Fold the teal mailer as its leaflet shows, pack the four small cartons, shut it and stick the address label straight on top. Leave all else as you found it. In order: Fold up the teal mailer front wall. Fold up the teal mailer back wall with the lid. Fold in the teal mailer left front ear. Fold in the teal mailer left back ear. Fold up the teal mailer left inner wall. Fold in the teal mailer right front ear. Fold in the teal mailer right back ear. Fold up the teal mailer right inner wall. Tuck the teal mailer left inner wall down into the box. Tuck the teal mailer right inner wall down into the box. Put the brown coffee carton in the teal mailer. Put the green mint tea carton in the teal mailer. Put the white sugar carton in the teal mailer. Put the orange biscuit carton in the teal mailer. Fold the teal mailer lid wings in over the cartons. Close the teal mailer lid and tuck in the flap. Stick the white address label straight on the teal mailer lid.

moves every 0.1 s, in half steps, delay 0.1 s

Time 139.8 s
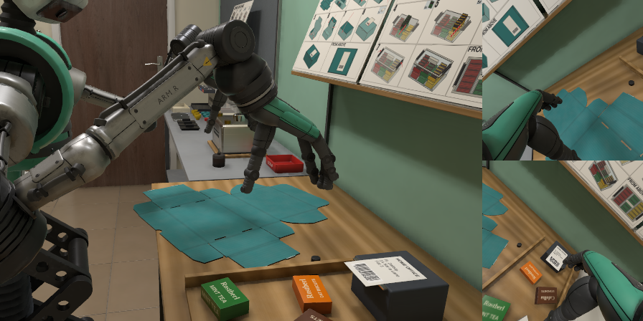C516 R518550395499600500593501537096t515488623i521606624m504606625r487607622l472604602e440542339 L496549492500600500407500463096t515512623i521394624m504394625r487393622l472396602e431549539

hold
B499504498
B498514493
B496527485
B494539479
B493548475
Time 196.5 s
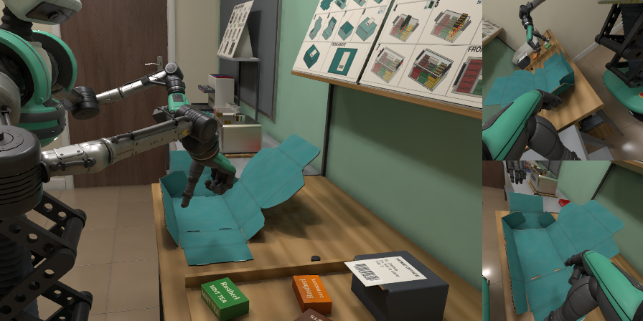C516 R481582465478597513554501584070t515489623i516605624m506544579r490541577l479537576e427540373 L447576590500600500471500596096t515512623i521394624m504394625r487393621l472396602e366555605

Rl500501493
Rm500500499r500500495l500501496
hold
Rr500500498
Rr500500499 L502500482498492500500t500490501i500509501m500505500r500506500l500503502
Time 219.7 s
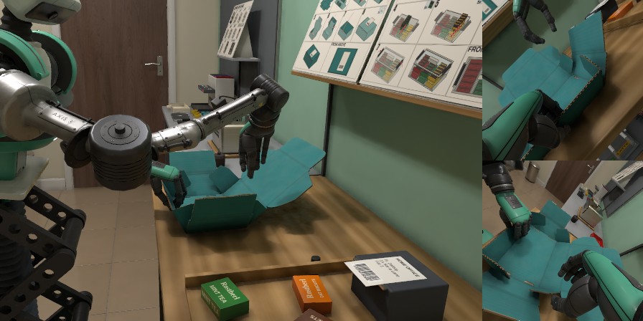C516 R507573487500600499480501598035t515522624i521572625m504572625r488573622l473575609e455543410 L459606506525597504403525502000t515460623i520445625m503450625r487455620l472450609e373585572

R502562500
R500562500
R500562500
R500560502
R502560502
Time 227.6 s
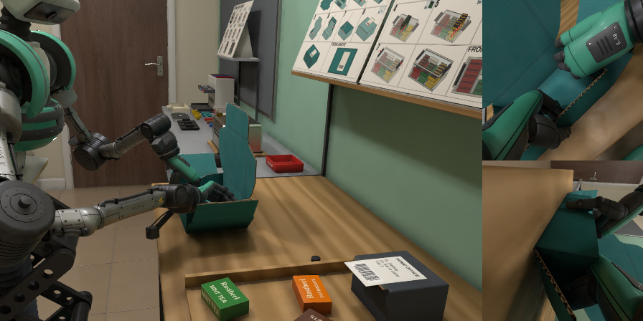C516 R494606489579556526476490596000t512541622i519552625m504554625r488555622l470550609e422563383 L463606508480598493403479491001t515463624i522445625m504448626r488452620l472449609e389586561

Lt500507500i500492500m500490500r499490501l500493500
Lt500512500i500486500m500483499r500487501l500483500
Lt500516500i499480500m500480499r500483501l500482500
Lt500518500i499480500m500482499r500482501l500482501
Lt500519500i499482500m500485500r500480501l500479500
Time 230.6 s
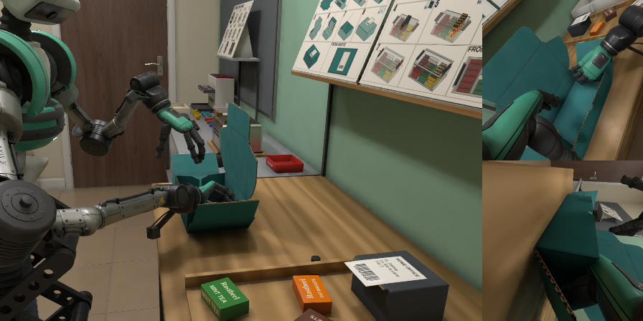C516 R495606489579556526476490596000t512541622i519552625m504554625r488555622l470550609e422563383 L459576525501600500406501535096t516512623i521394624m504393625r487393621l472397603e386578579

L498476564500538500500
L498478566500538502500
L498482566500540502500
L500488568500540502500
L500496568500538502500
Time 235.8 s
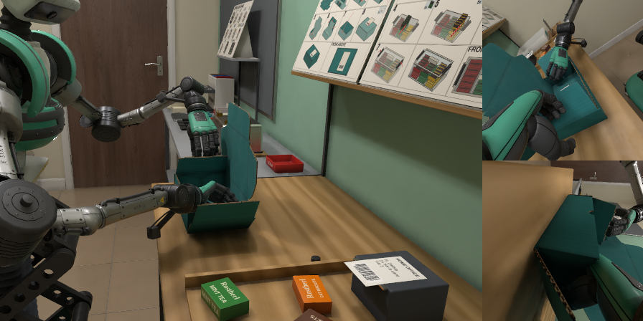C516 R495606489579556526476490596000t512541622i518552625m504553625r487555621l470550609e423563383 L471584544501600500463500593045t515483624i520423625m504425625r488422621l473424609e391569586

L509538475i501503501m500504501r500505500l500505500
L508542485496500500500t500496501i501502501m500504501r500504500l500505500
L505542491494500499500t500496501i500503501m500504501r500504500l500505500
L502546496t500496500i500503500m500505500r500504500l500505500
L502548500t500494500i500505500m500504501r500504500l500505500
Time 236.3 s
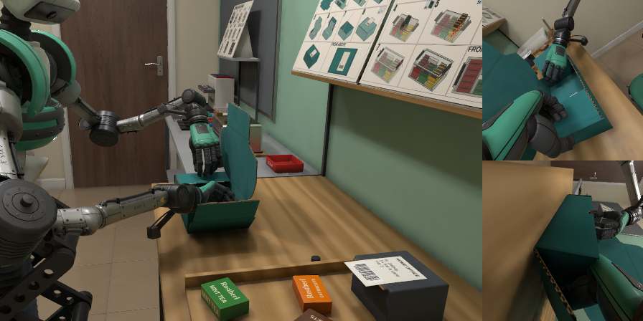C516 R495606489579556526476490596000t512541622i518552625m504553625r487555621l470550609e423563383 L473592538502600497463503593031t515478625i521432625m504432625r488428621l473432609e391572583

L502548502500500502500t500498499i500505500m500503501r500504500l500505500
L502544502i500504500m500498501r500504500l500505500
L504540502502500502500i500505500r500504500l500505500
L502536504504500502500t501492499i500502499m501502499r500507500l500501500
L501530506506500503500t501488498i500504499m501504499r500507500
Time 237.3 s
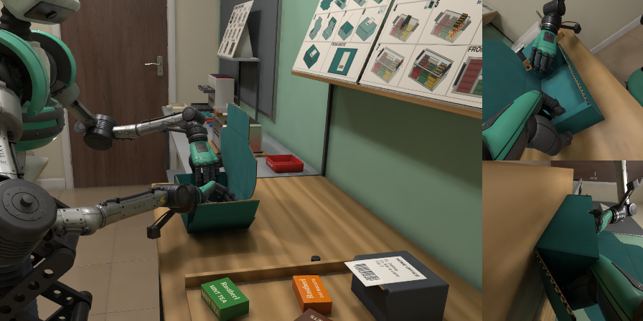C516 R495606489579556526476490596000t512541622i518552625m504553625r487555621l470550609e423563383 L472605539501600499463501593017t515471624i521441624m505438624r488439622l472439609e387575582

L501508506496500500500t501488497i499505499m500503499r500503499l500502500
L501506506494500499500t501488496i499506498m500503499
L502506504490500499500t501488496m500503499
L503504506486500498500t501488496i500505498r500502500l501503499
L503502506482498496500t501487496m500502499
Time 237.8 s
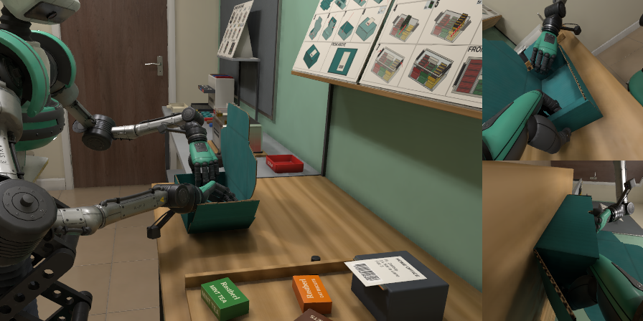C516 R495606489579556526476490596000t512541622i518552625m504553625r487555621l470550609e423563383 L472605540502600495463505593006t515465622i520445624m505442624r487441621l472440609e386575583

L501502506479498493500t501486496i500506498m500503499r501503499l501504499
L501502506475500493500t502485495i500507498r501504499
L503500506474500495500t502484494i500508497m500504499
L504500504482498496500t502483494i499509497m500505499
Lt502482493i499510496r500505498l501506498
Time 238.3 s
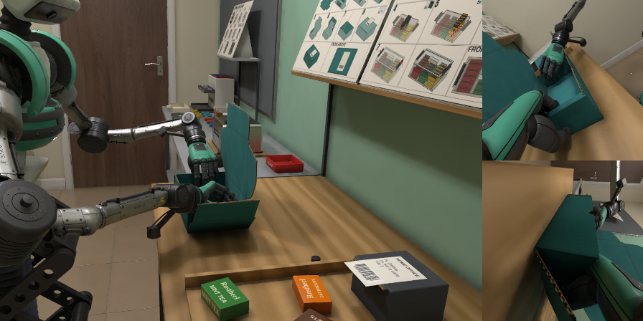C516 R495606489579556526476490597000t512541622i518552625m504553625r487555621l470550609e423563383 L472605541507597476465525590005t515464623i521445624m504443624r488441622l472438610e382578582

L504500502t502480493m500505498l501507498
Lt502479492
Lt499496501i500509496m500511494r501510495l500507498
Lt499493501i500511495r501512495l502510497
Lt499492501r501511495
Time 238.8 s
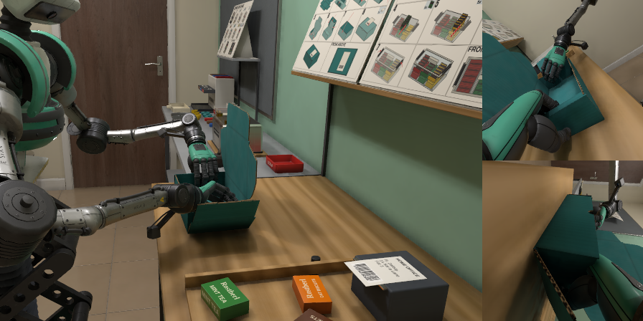C516 R495606489579556526476490597000t512541622i518552625m504554625r487555621l470550609e422563383 L472605540507596474465527590005t514466624i521446624m504445624r487443621l472439609e381578581

Lt500487499r501508496
Lm501507496
Ll502507498
Lr501507497l502508497
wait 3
L503502506512496501500t502485496i499496502m500497502r500498501l500501500
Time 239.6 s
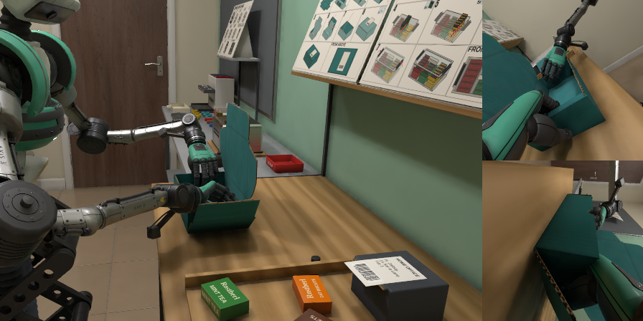C516 R495606489579556526476490597000t512541622i518552625m504554625r487555622l470550609e423563383 L472605540507596473465527590006t513469627i521448623m504447623r488445621l473442609e382578581

L506502503525496507500t502481495i499497501m500498502r500499501
L506504501533496508500i499499500m500499501l500501500
L506506497531498508500t501485496r500502499l500502500
L504508496525498507500m501503498r500503499
L504510496519498506500
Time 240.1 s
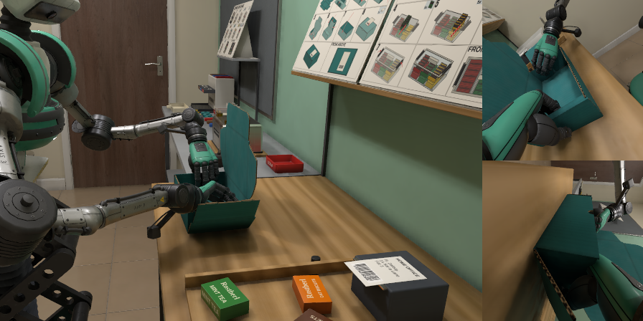C516 R495606489579556526476490596000t512541622i518552625m504554625r487555621l470550609e423563383 L472605541502600496464505593006t514464626i521445624m504443625r487442622l473440610e385575583

L504512498517498506500
L504512498517498506500m500503499
L504516496515498506500
L504516498513498506500
L504516498509500505500
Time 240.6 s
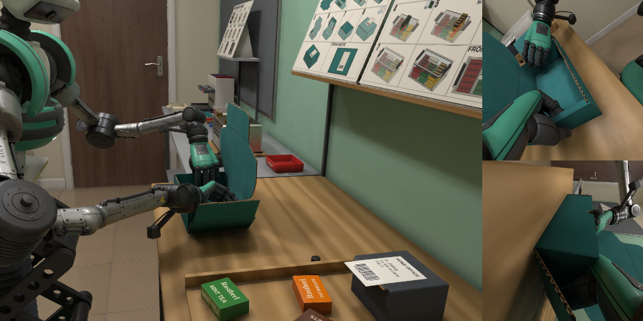C516 R495606489579556526476490597000t512541622i518552625m504554625r487555621l470550609e423563383 L472606540498599510463490592005t514464626i520445624m504444624r487442622l473441610e389574583

hold
hold
hold
L502508502492500499500t500494499i500501500m500502500r500501499
L502506502486500498500t500499500i500501500m500501500r500501500
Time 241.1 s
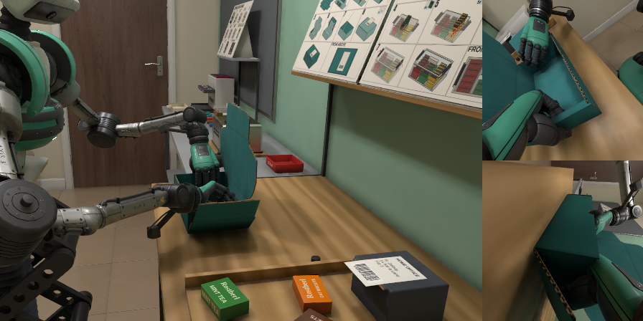C516 R495606489579556526476490597000t512541622i518552625m504554625r487555621l470550609e423563383 L472606540498599513463487592005t514464626i520445624m504444624r487442622l473442610e391573582

L502506502488498499500t500501500i500499500m500499500r500499500l500499500
L502500502t500501500i500498500m500498500r500498500l500498500
L502468502492500499500t500502500i500497500m500497500r500497500l500497500
L502432504486500498500t500502500i500497500m500497500r500497500l500496500
L503408506488500497500t501508499i500491501m500491500r501495499l500494500
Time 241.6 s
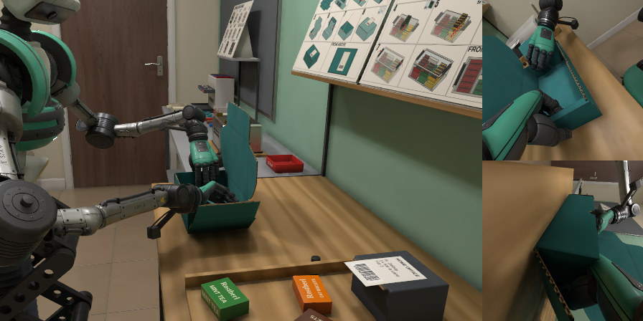C516 R495606489579556526476490596000t512541622i518552625m504554625r487555621l470550609e423563383 L472602540500600504463497593011t514467626i521442625m504440625r487439622l473439610e389574583

L501412506t501506498i500490500m500491499r501494499l499494500
L502444502t501503498i500490500m500492499r501495499l500495499
L502480500i500497500m500498500r500499500l500498500
L504500498i500501501m500503501
Lt500499500m500505501
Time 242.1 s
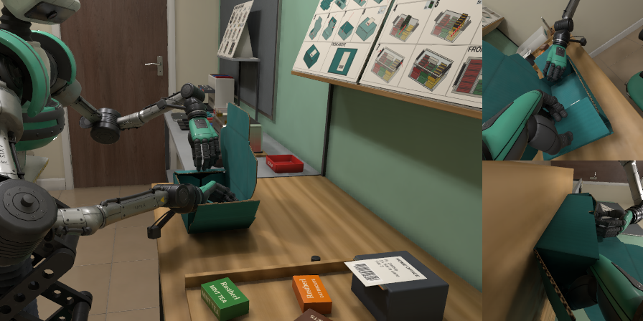C516 R495606489579556526476490596000t512541622i518552625m504553625r487555621l470550609e423563383 L471587541501600500463500593026t515472624i521431625m504431625r488433621l473432609e391570586

Li500502500r500501500l500501500
Li501502500
hold
hold
L502490500490500499500t500506500i500493500m500494500r500494500l500494500
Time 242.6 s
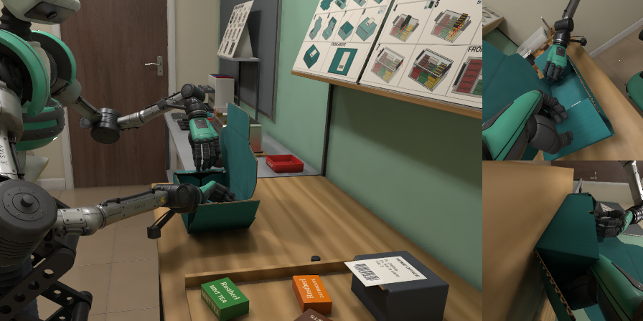C516 R495606489579556526476490597000t512541622i518552625m504554625r487555621l470550609e423563383 L472588541501600500463500593021t515471624i521435626m504435625r488434621l473433609e391570585

L502478502482500496500t500512500i500485500m500488500r500489500l500489500
L502474504479500493500t500516500i500482500m500486500r500485500l500485500
L501476506479500493500t500518500i500482500m500485500r500484500l500482499
L503476506478500495500t500518500i500483500m500483500r500482500l500486498e491512495
L503474508478500495500t500519500i499483500m500481500r500481500l500487497e493510493
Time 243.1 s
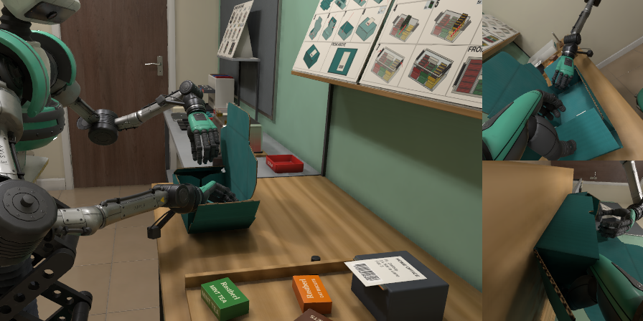C516 R495606489579556526476490597000t512541622i518552625m504554625r487555621l470550609e423563383 L471582541506599484463517591058t515489625i522414626m504418626r488417621l473413609e389571586

L503476512478500495500t501516500i500484499m500480500r500482500l500488495
L504478517479500493500t500514498m500485499r500486500l500489495
L504484521479500493500i500495498l499492496
L503486525476500495500m500496500l499494497
L501494526476500495500r500499500
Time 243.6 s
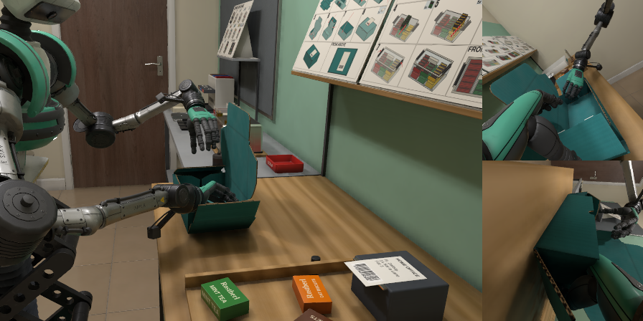C516 R495606489579556526476490597000t512541622i518552625m504554625r487555621l470550609e423563383 L472575545511593466465536586096t515511623i521397625m504395625r488394622l473398604e386573585

L499506528478500495500l500498499
L499514526481500494500
L499522524479500493500
L500526518478500495500
L498530514478500495500
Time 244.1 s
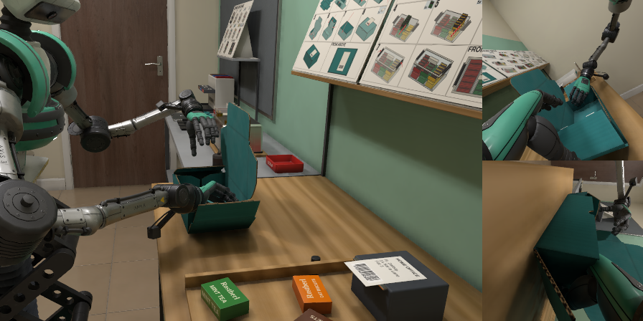C516 R495606489579556526476490597000t512541622i518552625m504554625r487555621l470550609e423563383 L471577551516584448467555577096t515512623i521398625m504393626r487393622l472395602e382577583

L501530510479500493500
L501532508479500493500
L502532504482500496500
L504532500486500498500
L504532498
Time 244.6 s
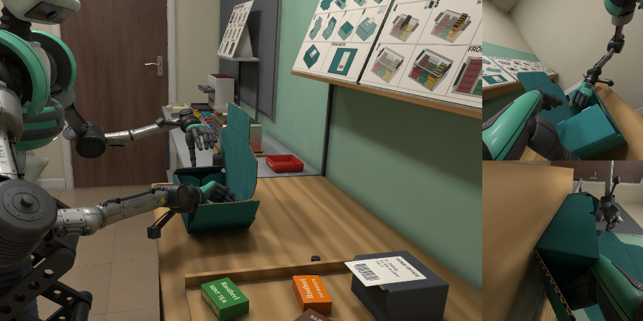C516 R495606489579556526476490597000t512541622i518552625m504554625r487555621l470550609e423563383 L470583552520573435470568567096t515512623i521398625m504393626r487393622l472395602e379581578

L504530496498500500500
L504528496
L505528495
L508524487
L509516479
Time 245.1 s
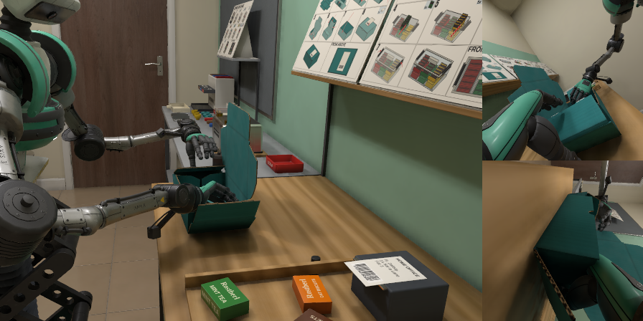C516 R495606489579556526476490597000t512541622i518552625m504554625r487555621l470550609e423563383 L470591551521570432471571564096t515512623i521398625m504393626r487393622l472395602e379582576

L511512475
L511508473
L511492471
L512476469
L514472465
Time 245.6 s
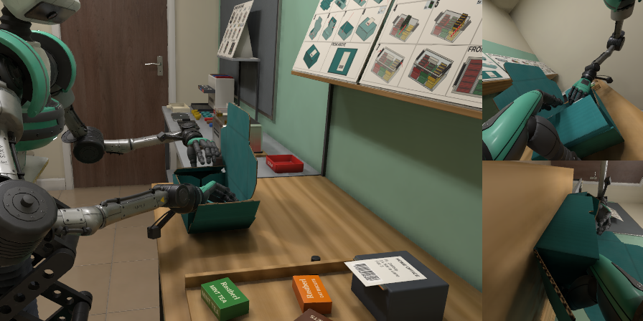C516 R495606489579556526476490597000t512541622i518552625m504554625r487555621l470550609e423563383 L473592545521571432471570565096t515512623i521398625m504393626r487393622l472395602e380583573

L515476461
L515482457
L515488457
L511494471t501499501
hold
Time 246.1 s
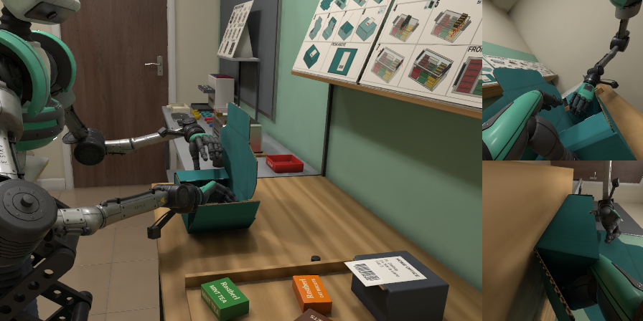C516 R495606489579556526476490596000t512541622i518552625m504553625r487555621l470550609e423563383 L475586535520571432471570565096t514514622i521398625m504393626r487393622l472395602e382584570

hold
Lt501497501
Lt501497501
Lt501497501
L502502498t502497501
Lt502497501
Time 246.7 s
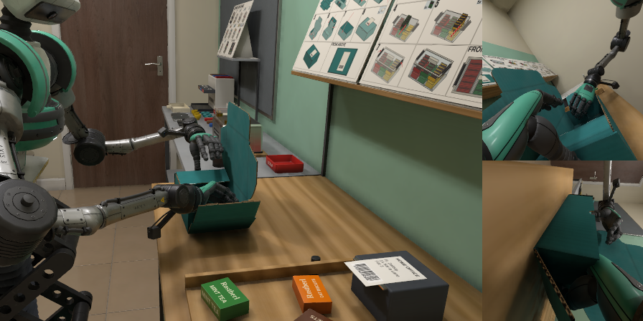C516 R495606489579556526476490596000t512541622i518552625m504553625r487555621l470550609e423563383 L476586534521571432471570565096t515513623i521398625m504393626r487393622l472395602e382584570

Lt501497501
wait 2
L502506500t501493503i500499500m500502500r500502500l500501501
L502510502502500500500t501494502i500503500m500505500r500505500l500503502
L502510504t501495502
L502508502502500502500t501501500i500504500m500504500r500505500
L502508502502500502500i500504500m500504500r500505500l500503502
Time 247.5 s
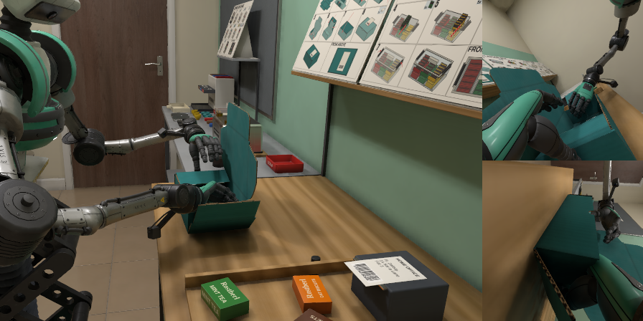C516 R495606489579556526476490596000t512541622i518552625m504553625r487555621l470550609e423563383 L475587535521571433471570566096t515510624i521401626m504397626r488398622l472398603e382584570

L502508502504500502500i500504500m500504500r500505500l500504502
L502508504i500504500m500504500r500505500
L502506502502500500500i500504500m500505500r500505500l500502501
L502508502502500500500i500504500r500505500l500502501
L502508502504500502500i500504500m500505500r500505500
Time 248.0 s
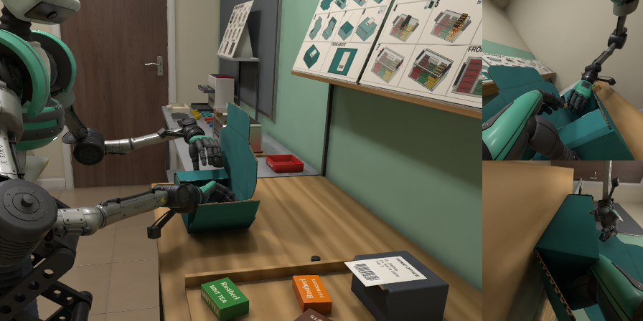C516 R495606489579556526476490597000t512541622i518552625m504553625r487555621l470550609e423563383 L475589536520573435470568567092t515513623i521407626m504403625r488405622l472402606e381584571

L502508504i500504500m500505500r500505500l500503501
L502506504502500500500i500504500m500505500r500505500l500503501
L502506502502500500500i500504500m500505500r500505500
L502506502504500502500i500504500m500505500r500505500l500504502
L502506502i500504500m500505500r500505500l500509502
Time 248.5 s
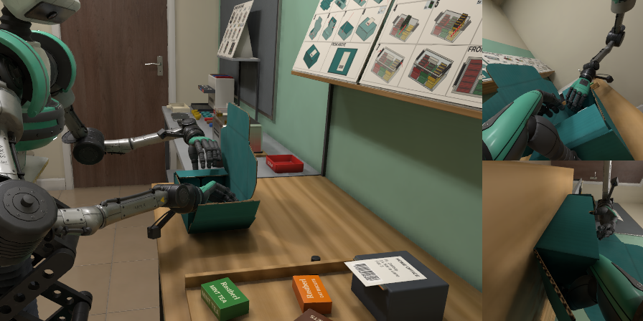C516 R495606489579556526476490597000t512541622i518552625m504553625r487555621l470550609e423563383 L474590537519575436470566569086t515513623i521413626m504410625r488412622l473406607e381584572

L502506502506500501500i500504500m500505500r500505500l500510502
L502508500516500504500i500504500m500505500r500505500
L502510498525500509500i500505500m500505500r500505500l500504500
L502512498531500510500i500505500m500505500r500505500l500504500
L502514496533500510500i500505500m500505500r500505500l500504500
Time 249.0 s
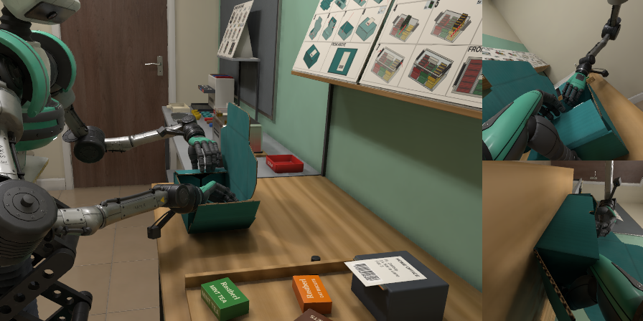C516 R495606489579556526476490597000t512541622i518552625m504553625r487555621l470550609e423563383 L474592537517582445468557575078t515512623i521419626m504418626r488420622l473417609e381583574

L504516496535500510500i500505500m500505500r500505500l500504500
L505518495537500510500i500506500m500502500r500505500l500504500
L502522496535500510500i500503500m500499500r500505500l500504500
L502530500535498512500t500487503i500504499m500502499r500504500l500505500
L502542502533498514500m500503499
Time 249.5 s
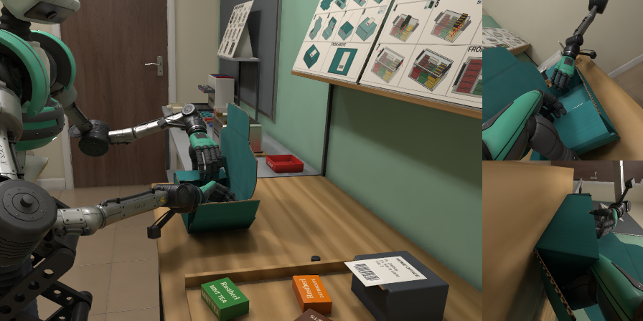C516 R495606489579556525476490597000t512541622i518552625m504554625r487555621l470550609e423563383 L474595537510595472465530589074t515512623i521424626m504422626r488425621l473423609e384579579

L499554506532500516500
L499564506530500518500
L499572510526498519500t500492502i500506500
R508506503500500502500 L508506503498500502500t500491502i500507499
Lt500489502
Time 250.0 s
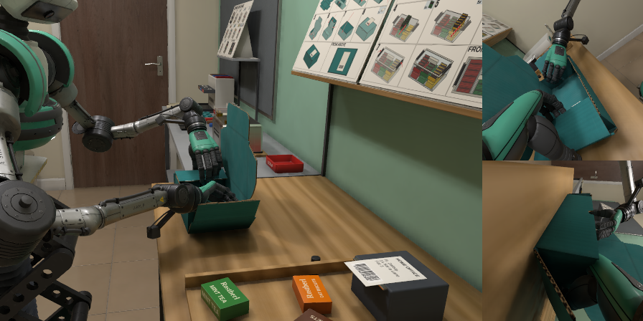C516 R495606489579556525476490597000t512541623i518552625m504554625r487555622l470550609e423563384 L474596537510599493464510593070t515507624i521423625m504421625r488423616l473427609e387576581

Lt500488502i500508499m500505499
Lt500485503
L500510500
R502506498 Lt501484503i499509499m500505499
Lt501494500
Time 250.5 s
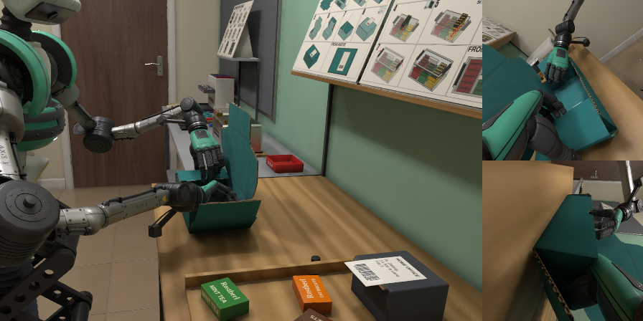C516 R496606490578557525476490597000t512541623i518552625m504553625r487555621l470550609e423563384 L475595537512599488465515592070t514507624i521423626m504422625r488425621l473427609e387577581

Lt501492500
Lt501493500
hold
hold
Lt501491500
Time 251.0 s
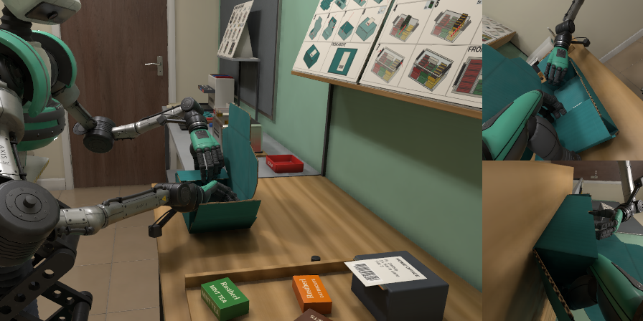C516 R496606490578557525476490597000t512541623i518552625m504553625r487555621l470550609e423563384 L475595537511599488465515592068t515507623i521425626m504423625r488426621l473427609e387576580

Lt501490500i500508498
hold
hold
hold
Lt498504501i500494500m500496500r500491500l500492500
